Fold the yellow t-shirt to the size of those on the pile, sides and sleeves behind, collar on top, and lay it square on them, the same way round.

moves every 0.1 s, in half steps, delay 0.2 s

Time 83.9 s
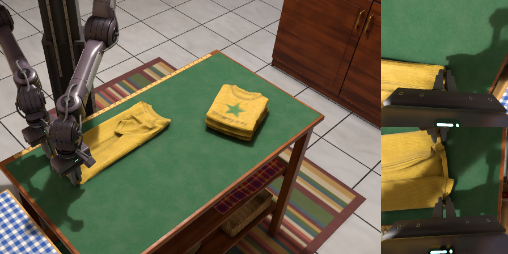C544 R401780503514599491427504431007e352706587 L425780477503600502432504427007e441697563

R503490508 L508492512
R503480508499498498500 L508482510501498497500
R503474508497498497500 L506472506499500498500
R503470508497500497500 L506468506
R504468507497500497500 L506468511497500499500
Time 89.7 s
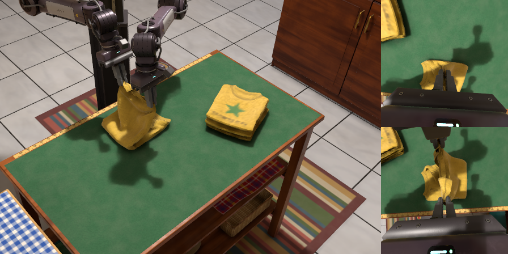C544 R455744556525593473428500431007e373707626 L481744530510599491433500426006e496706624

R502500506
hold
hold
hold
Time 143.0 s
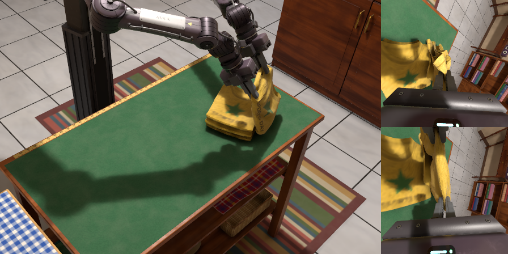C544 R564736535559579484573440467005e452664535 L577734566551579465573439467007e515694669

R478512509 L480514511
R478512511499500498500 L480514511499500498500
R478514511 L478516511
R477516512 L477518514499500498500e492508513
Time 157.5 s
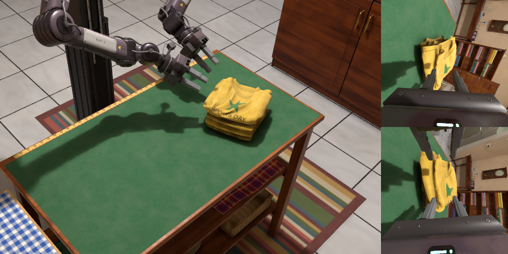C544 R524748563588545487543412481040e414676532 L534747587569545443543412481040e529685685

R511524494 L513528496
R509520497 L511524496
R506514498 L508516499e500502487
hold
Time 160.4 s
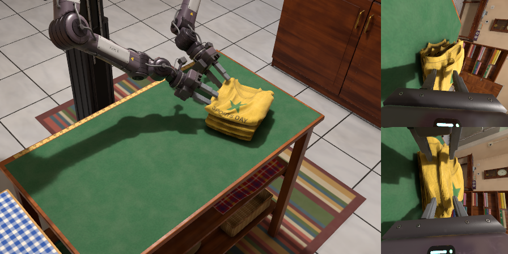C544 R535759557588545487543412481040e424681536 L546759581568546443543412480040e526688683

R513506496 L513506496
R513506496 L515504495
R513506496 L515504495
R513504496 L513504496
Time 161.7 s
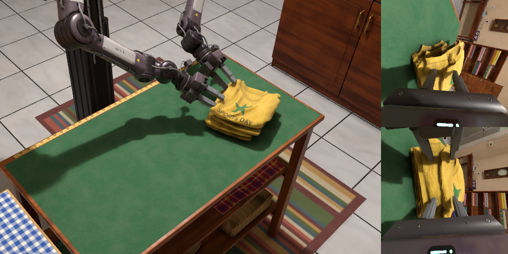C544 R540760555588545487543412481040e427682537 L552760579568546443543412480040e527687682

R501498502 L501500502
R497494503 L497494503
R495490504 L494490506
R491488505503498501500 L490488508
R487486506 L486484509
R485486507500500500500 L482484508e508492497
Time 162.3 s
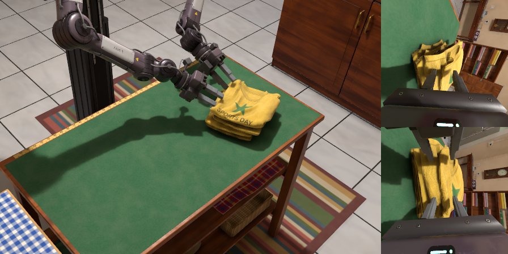C544 R538758556588545487543412481040e425681536 L550758579568546443543412480040e527687683

R482486510 L478484511
R479484513 L475482515
R476484516 L471482514
R474482517 L471482514
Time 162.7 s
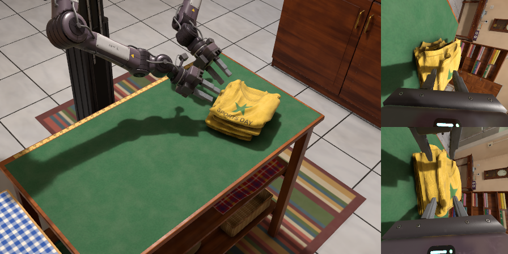C544 R535754557588546488543412480040e422679534 L546754581568546443543412480040e529685684

R473482515 L473480513
R477482512 L478480511
R481482506501500502500 L489480506502500506500
R485482501501500504510 L499480503506498511510
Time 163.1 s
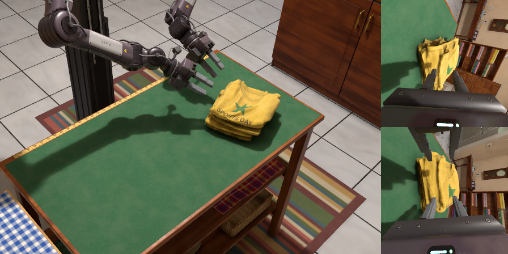C544 R528749561588546488543412481040e417677532 L539749585568546443543412480040e529685685

R490482495503502509500 L504480499507498515500
R491484492504502518520e484462476 L503480497510498518520
R494484489505502522500e485458475 L504480494511498520500
R495484485507504521517e484462478 L508480491511498520519
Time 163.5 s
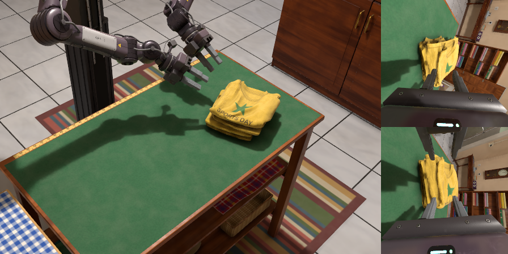C544 R524745561586549488546414479040e413673530 L537743585565553445549416478040e531683689

R496484482506504519500 L511480490511498520500
R499484479504502520510 L513480487511498520510
R503484476504502520500 L514480485511498520500
R504486475504502520510 L517480482510498518510
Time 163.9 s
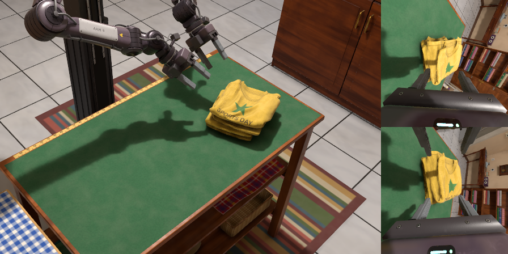C544 R522740558577562488558423474070e411666525 L538738584557566452561426472070e529685696

R506488475506502517500 L523480480509498516500
R508488472506502517510 L525480479509498516510
R509488470504502518500 L527482479509496516500
R511488471504502518500 L527484479508496516500
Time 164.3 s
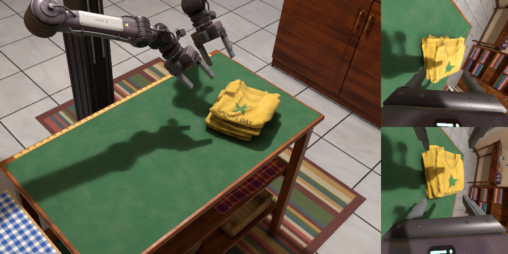C544 R522736552568572490567432470090e412662523 L540733580549577458571438467090e516695694

R512490473505502515500 L527484479507498515500
R512490473503502514500 L527486479506498513500
R513494475502500512500 L524486477506498511500
R513494477503500509500 L523490480505500509500
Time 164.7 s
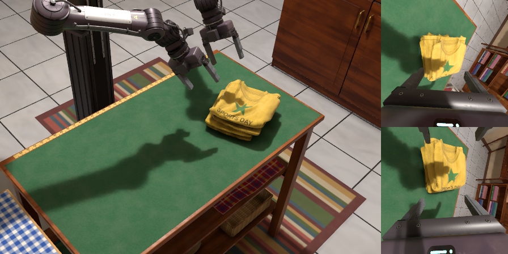C544 R524733546559580492574442466100e417659522 L545729575539585465578449464100e504701680

R510494480503502508500 L522492482504500507500
R510496484503502508500 L516494486504498505500
R508500491 L510496492
L506500500
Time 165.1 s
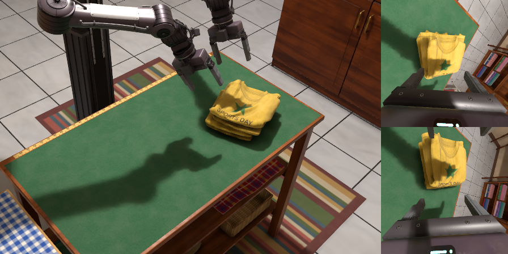C544 R525731540553585493578449465100e421657522 L550727570533589469582456463100e502701669

hold
hold
hold
L504504505 B501500498
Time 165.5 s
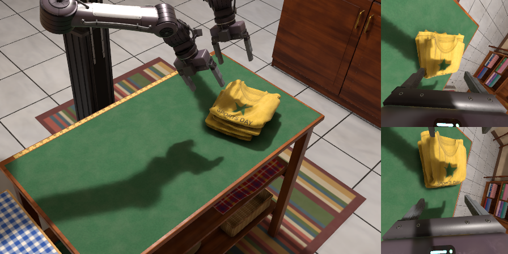C544 R526731539551586493579450464100e422657522 L550726569533590470583457463100e502700667

L506504513501498502500 B502500495
L506504519501496502500 B503500492
L508502523500496500500 B504500490
L510502530500494500500 B506499487
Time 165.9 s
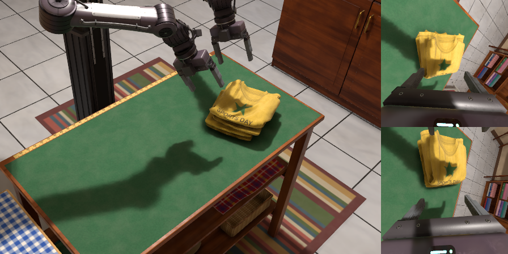C544 R525731538551586493579450463100e421657521 L551726569532590470583458463100e502700667

L510504537500494500500 B507499484
L509504539500494500500 B507500482
L511502545500492500500 B507500481
L513502551500490500500 B508499480
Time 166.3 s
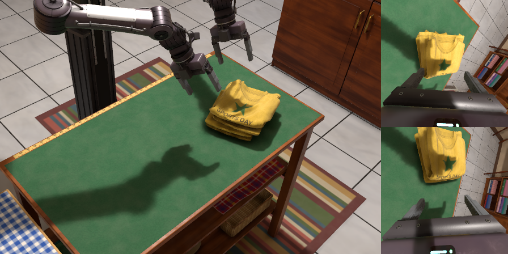C544 R523731532551586491577450460100e418657520 L551726569533590470583458463100e503702667

L511502551500492500500 B509499479
R501500504 L511500551498492501500 B509499478
L509500552498492501500 B509499478
L507500553500492500500 B508498478
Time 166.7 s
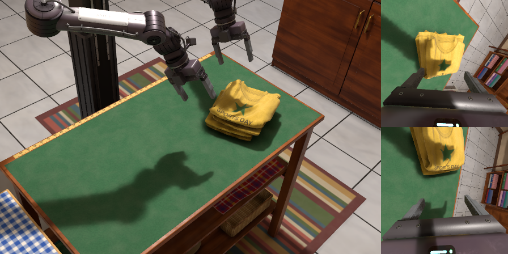C544 R518731524550586488575450456100e413657519 L551726569533590470583458463100e504704668

L506498551500492500500 B507498479
L506498544500492500500 B507498481
L506500538500492500500 B506498483
L507502534 B505498485
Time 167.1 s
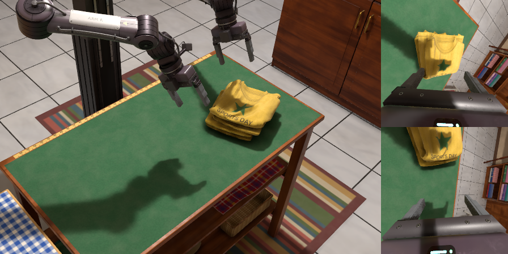C544 R513731517549586485572450451100e408657518 L551726569533590470583458463100e505705668

L505502528500496500500 B505499488
L502500520 B504499492
L504500513 B502499495
hold
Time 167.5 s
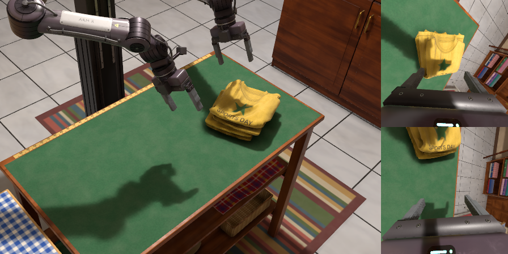C544 R509731511548586482569450448100e403657518 L551726569533590470582457463100e506706668

L499500504
hold
hold
hold
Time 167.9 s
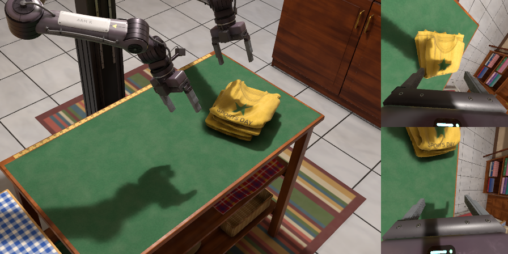C544 R508731510548586482569450447100e402657517 L551726568533590470582457462100e506706667

hold
hold
hold
L502500506
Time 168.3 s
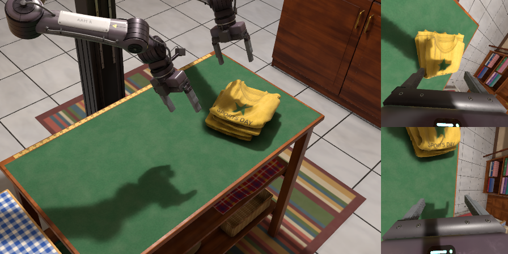C544 R508731510548586482569450447100e403657517 L551726568533590470582457462100e506706667

R499504504 L502500506
R501512502e485508501 Le516508484
R501518502e485516501 Le515518480
R501522504e485520501 Le513524477
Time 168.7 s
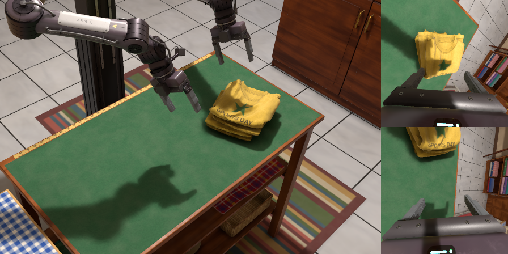C544 R508731510548586482569450447100e402657517 L551726569533590470582457462100e505706668

R501526504e485524501 Le512526473
R499532504e485528501 Le511528471
R499534504e485532501 Le511532469
R501536504e485534501 L501498504e512534466
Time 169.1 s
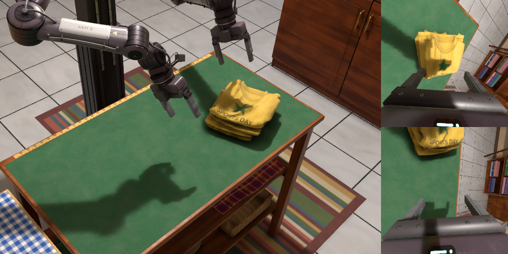C544 R508737510548586482569450447100e402662517 L551726569533590470582458462100e504712665

R501540502e485536501 Le514536466
R501542502e485538501 Le514536466
R501542504e485538501 Le513536464
R501540504e485538501 Le516534465
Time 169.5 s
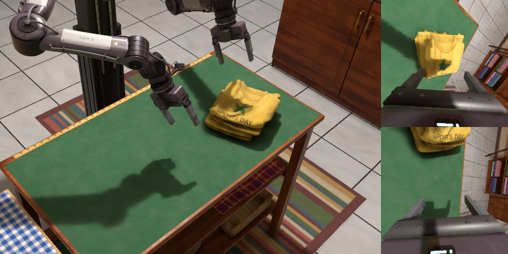C544 R508746510548586482569450447100e402670517 L551726569533590470582457462100e503720660

R499540504e485538501 Le516532465
R499538504e485536501 Le518532465
R501534504e487532500 Le518528467
R501530502e487528500 Le518522471
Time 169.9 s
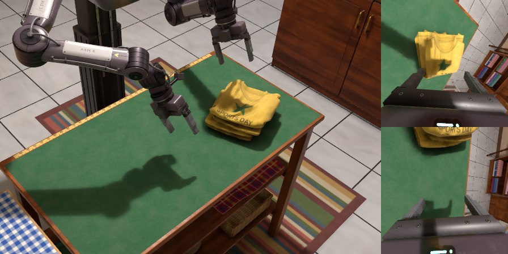C544 R508755510548586482569450447100e402680517 L551726569533590470582457462100e502728654

R501528502e485524501 L499502503e517518475
R499524504e485520501 Le516514480
R499518504e487514500 L501504504e515510482
R501512502e487508500 Le515506487
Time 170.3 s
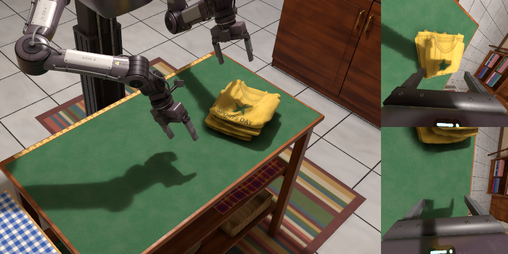C544 R508761510548586482569450447100e402687517 L551726569533590470582457462100e503734649

hold
hold
hold
hold
L501502502504506499500
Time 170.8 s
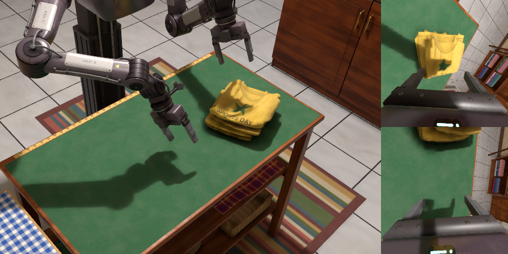C544 R508763510548586482569450447100e402689517 L551726569533590470582457462100e503737647

L501502502505514496500
L501502502507518496500
L501502504509520497500
L503502503509522497500
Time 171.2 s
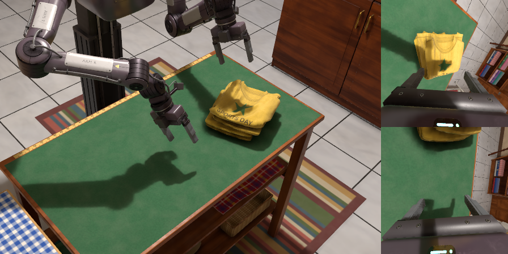C544 R508763510548586482569450447100e402689517 L551726569532590470579457456100e503736646

L504502501509524495500
L506502500511524494500
L508504499513526494500
L509504497513528494500
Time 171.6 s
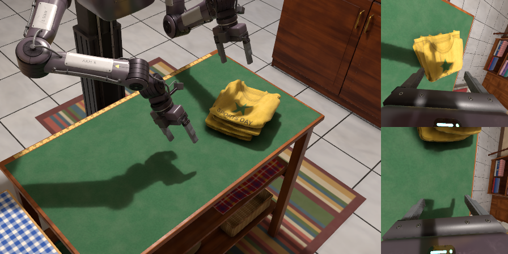C544 R508763510548586482569450447100e402689517 L552726568531591472568459439100e501736644

L511502496511528494500
L513504496513530494500
L515504493513530494500e525490487
L516504492513530494500
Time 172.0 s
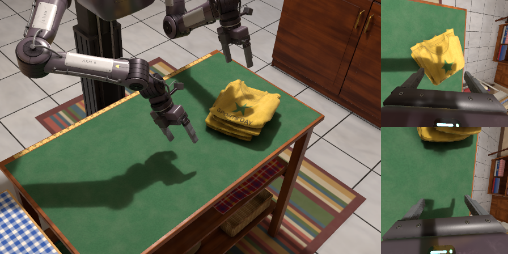C544 R508763510548586482569450447100e402689517 L554727567529592474551462423100e501735640

L519506494514532491500
L520506491514534491500
L522506489515534493500
R499500504 L523506488515534493500
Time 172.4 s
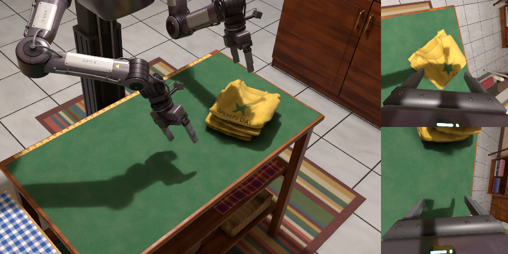C544 R508763510548586482569450447100e402689517 L558728564529593478528469409100e504733637

L525506487515534493500
L527506487515534493500
L529508486514534491500
L529508486514532491500
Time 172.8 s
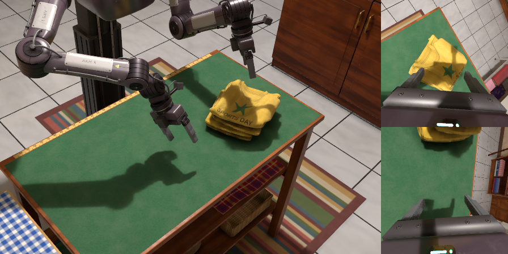C544 R508763510548586482569450447100e402689517 L563729561529594481501480402100e507730633

L530508488515532493500
L530508488515534493500
L531510486513532494500
L533512485509524497500
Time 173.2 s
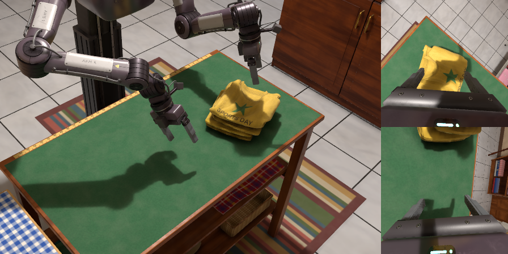C544 R508763510548586482569450447100e402689517 L569731557530594484475492404100e513727629

L537514484508516499500
L546518479506508504500
L555524475504502507500
L557530475503500508500
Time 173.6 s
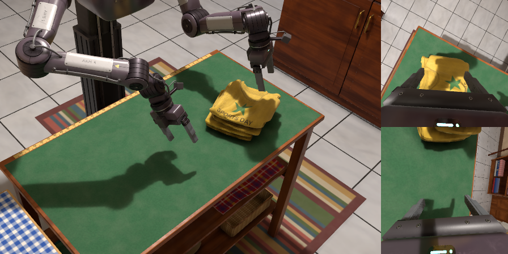C544 R508763510548586482569450447100e402689517 L577733552529595487459500409100e519723626

L554532478501500508500
L545534483500500506500
L534534489502498506500
L519536494
